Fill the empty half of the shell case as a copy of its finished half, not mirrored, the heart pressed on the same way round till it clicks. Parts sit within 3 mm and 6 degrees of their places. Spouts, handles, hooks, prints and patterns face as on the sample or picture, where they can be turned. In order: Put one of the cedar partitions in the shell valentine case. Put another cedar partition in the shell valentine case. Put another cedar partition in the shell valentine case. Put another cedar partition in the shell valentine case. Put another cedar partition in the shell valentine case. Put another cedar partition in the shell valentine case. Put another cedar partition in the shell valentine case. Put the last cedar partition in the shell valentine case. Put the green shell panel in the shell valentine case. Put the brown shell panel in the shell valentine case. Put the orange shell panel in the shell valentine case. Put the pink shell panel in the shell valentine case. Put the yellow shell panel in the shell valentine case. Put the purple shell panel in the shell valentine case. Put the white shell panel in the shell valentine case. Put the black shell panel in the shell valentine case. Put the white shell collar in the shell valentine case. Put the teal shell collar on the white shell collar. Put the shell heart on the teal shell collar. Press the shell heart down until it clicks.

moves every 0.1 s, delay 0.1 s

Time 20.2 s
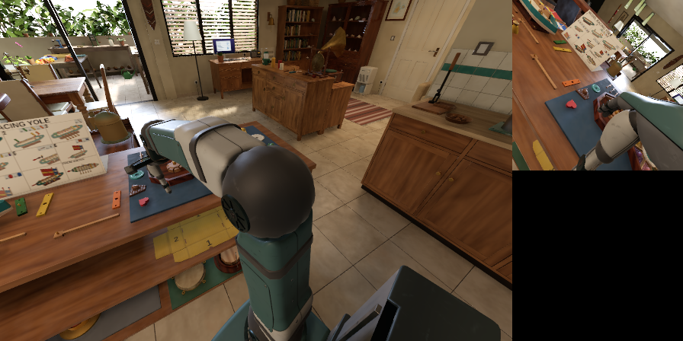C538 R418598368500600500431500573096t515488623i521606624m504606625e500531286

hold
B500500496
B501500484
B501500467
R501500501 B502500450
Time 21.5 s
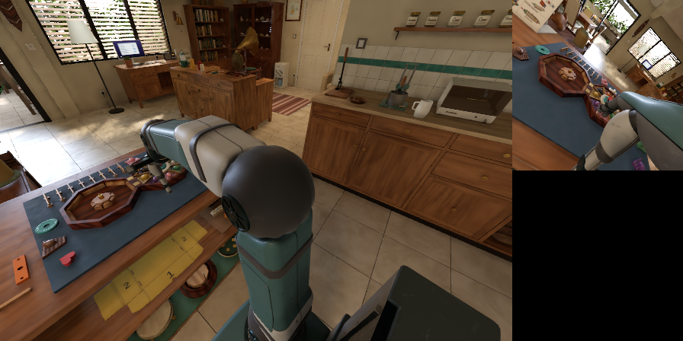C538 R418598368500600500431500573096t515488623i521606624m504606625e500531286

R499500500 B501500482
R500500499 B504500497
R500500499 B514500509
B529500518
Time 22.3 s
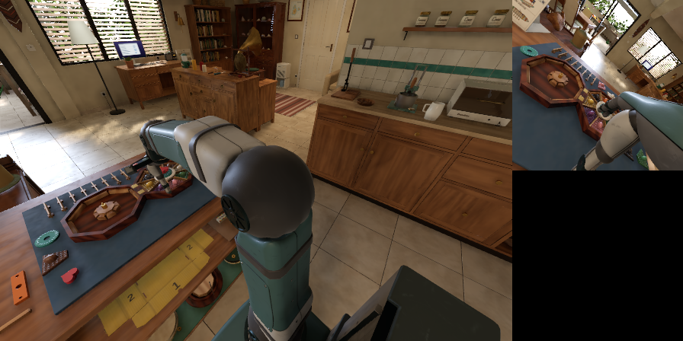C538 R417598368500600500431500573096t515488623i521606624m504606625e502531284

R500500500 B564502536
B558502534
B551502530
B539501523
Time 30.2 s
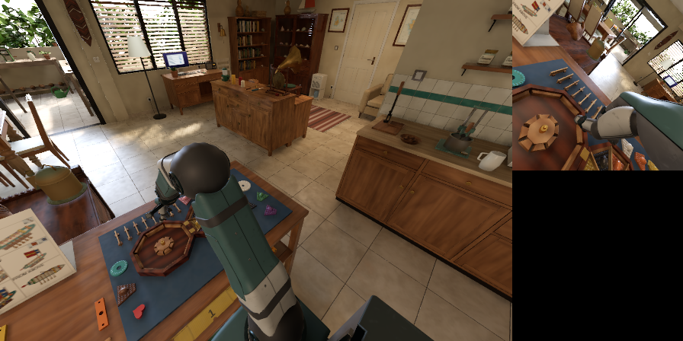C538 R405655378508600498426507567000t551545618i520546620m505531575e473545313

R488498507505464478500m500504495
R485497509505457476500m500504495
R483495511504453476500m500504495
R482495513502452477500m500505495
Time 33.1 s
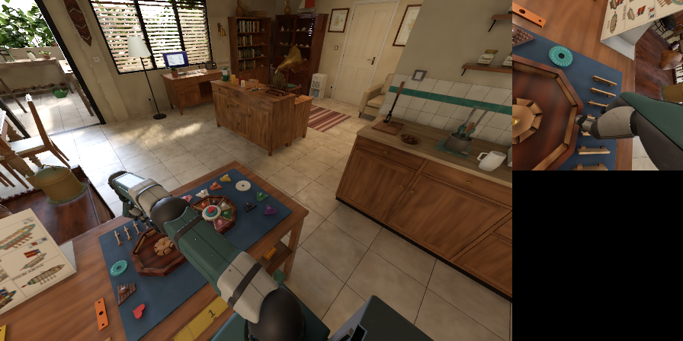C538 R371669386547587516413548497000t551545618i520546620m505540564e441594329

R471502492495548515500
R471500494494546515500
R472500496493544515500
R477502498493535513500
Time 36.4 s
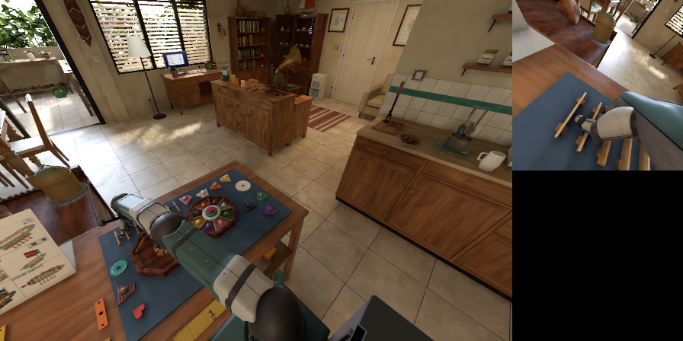C538 R350690380505595469442528577000t551544618i520545619m505540564e437609327

Rt495502501
Rt495501501
Rt495500501
Rt495499501
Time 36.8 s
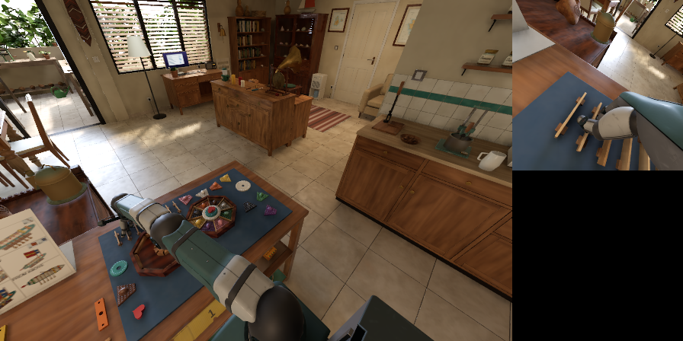C538 R350690380505595469442528577000t547547619i520545619m505540564e437609327

Rt495499501
Rt495501501
Rt495503500
Rt495505499
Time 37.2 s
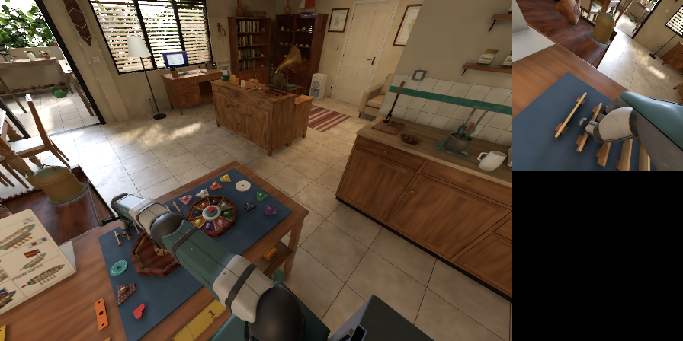C538 R350690380505595469442528577000t541547620i520545619m505540564e437609327

Rt495505498
Rt495505498
hold
Rt497503499i500499500
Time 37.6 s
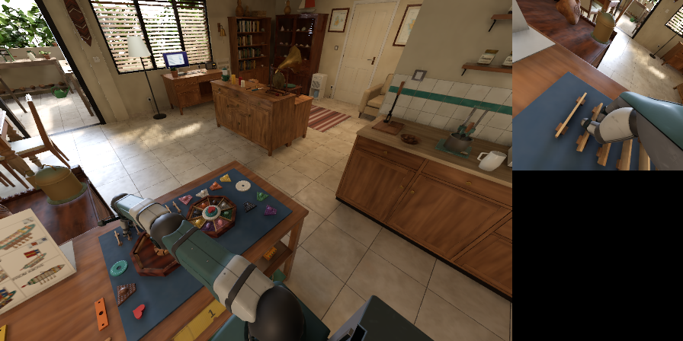C538 R350690380505595469442528577000t539549619i520546620m505540564e437609327

hold
R499499500
R499498500
R500497500
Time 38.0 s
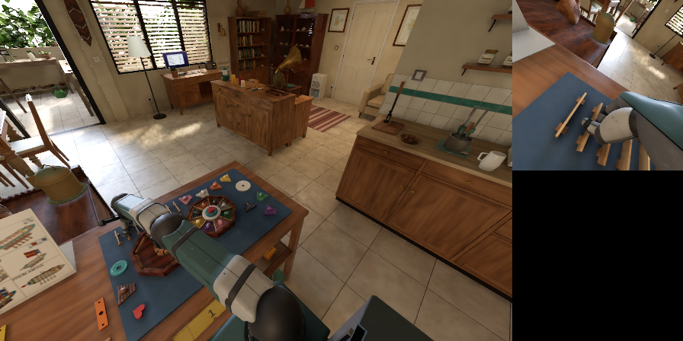C538 R350690380505595469442528577000t539549619i520546620m505540564e437609327

R500496500
R500495499
R499493499
R499489499500500500500
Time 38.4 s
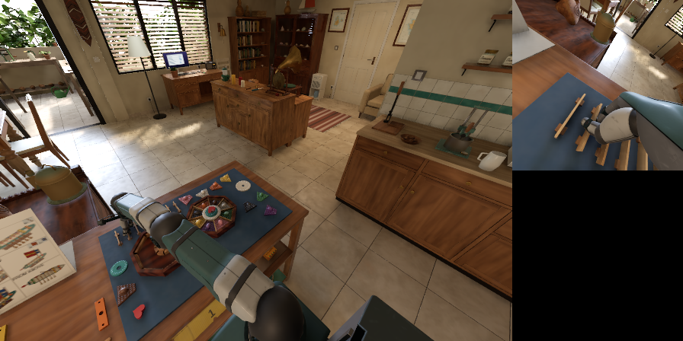C538 R350688380505595469442528577000t539550618i520546620m505540564e437608327

R499486500
R500486500
R500488500
R501493500t497503499
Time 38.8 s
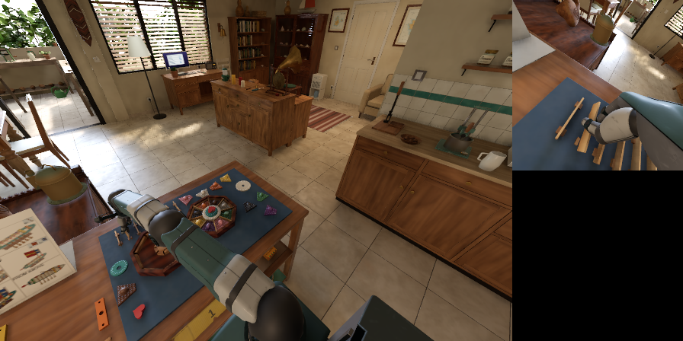C538 R349683380505595469442528577000t538550618i520546620m505540564e437605327

hold
hold
hold
R500496500
R500491500
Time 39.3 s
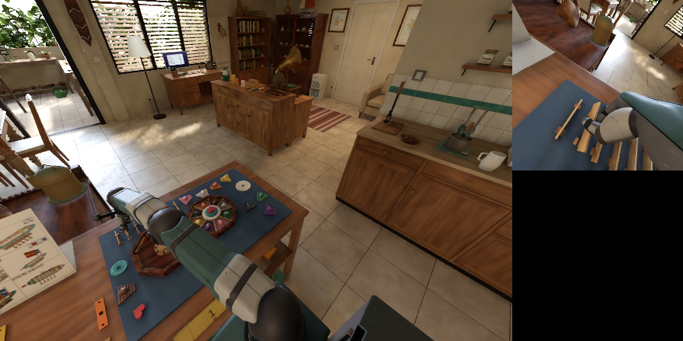C538 R350682380505595469442528577000t538551618i520546620m505540564e437603327

R504480499500499500500
R510473497501498499500
R525474494503494498500
R542482489504489497500
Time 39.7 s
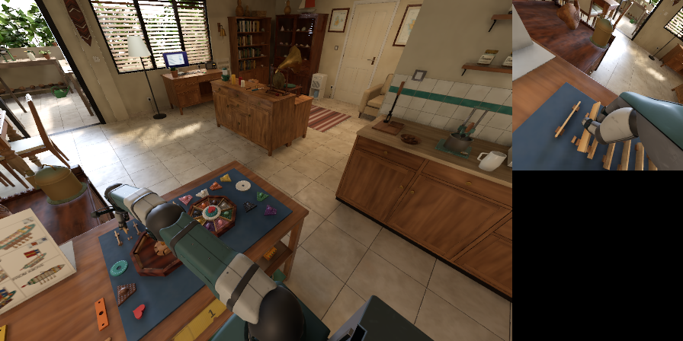C538 R351675379506595470441528576000t538551618i520546620m505540564e439596326

R557491485505486496500
R563497484506485495500
R554502486505487496500
R538503491503491496500
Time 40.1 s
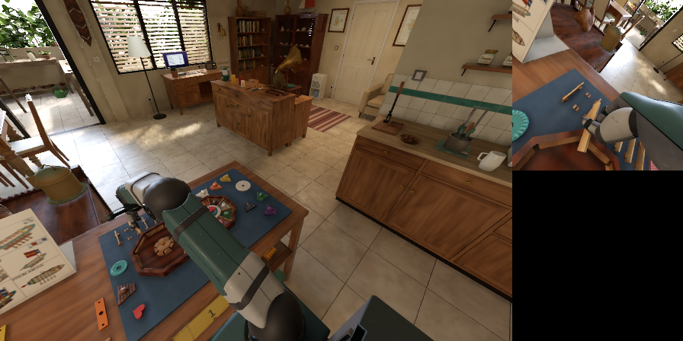C538 R372670374515597479430525567000t538551618i520546620m505540564e449570322

R520508495501495497500
R508512498
R502512500
R501509500
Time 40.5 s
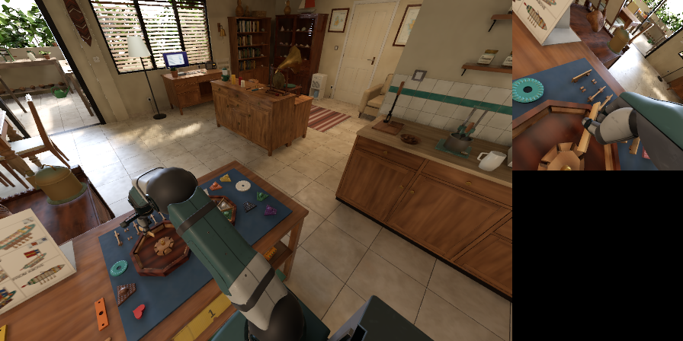C538 R382673372519597483425526561000t538551618i520546620m505540564e453564321

hold
hold
hold
R501505501
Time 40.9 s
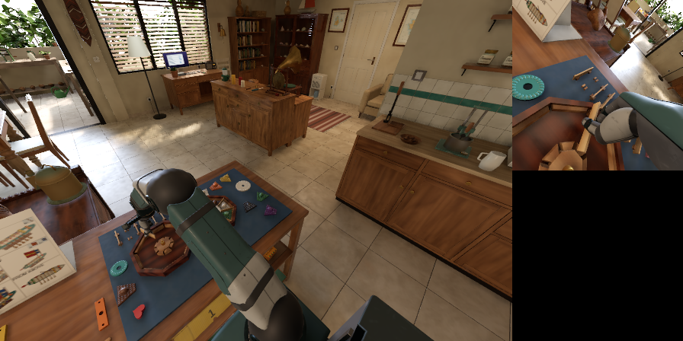C538 R383675372520597483425526561000t538551618i520546620m505540564e453565322

R502510501
R503513501
R502512501
R501510501
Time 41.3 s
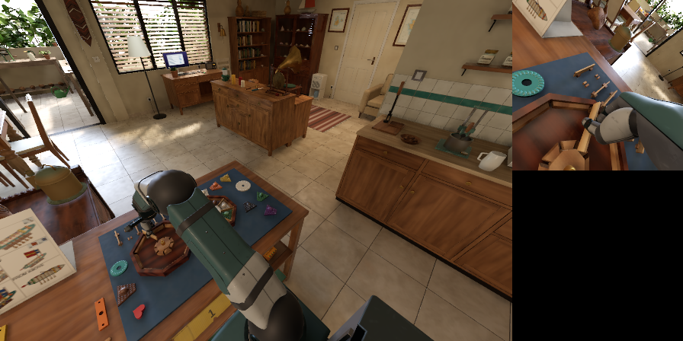C538 R384679372520596483425526561000t538551618i520546620m505540564e452567322

R500508501
R499505500
R498502501
R498501501
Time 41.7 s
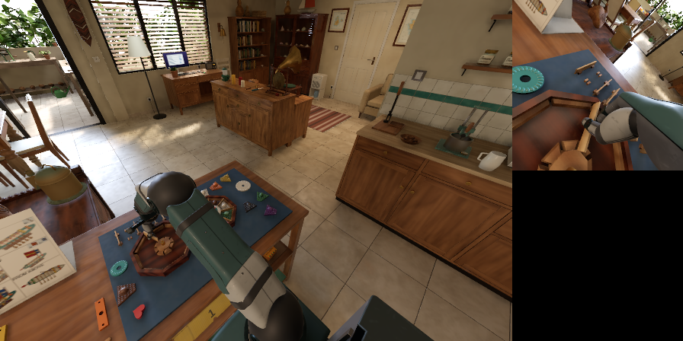C538 R383682372520597483425526561000t538551618i520546620m505540564e451569323

R498501501
R499503501
R500504500
R500505500
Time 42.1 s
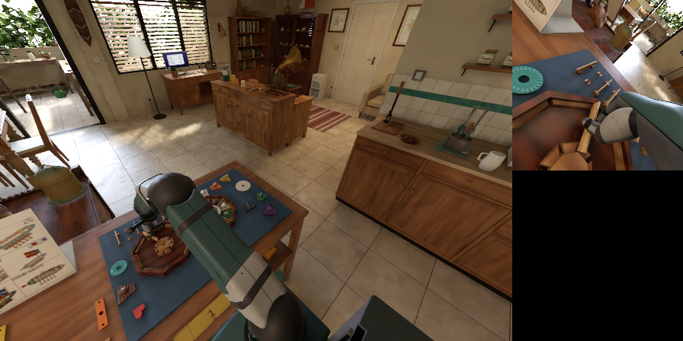C538 R383683373520597483425526561000t538550618i520546620m505540564e450570324

R500505500
R500504499
R500504498
R500505498
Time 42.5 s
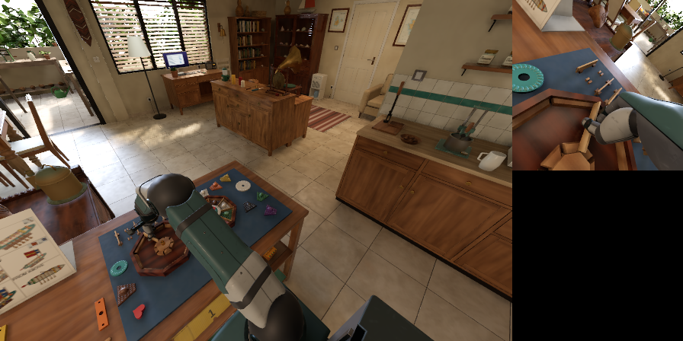C538 R383684372520597483425526561000t538551618i520546620m505540564e450570324

R500507498
R499506499
R499504499
hold
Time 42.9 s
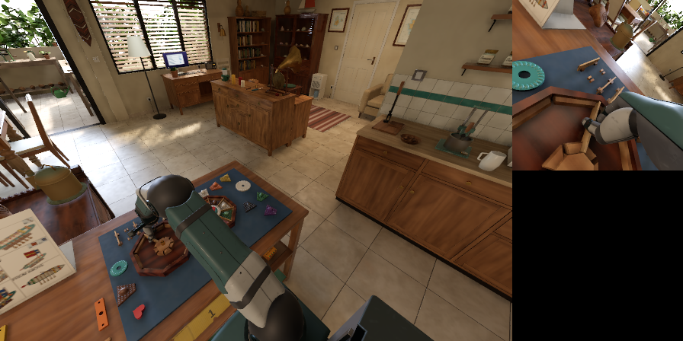C538 R383687372520597483425526561000t538551618i520546620m505540564e449572324

hold
hold
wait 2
Rt512493500
Rt516490500i500498499
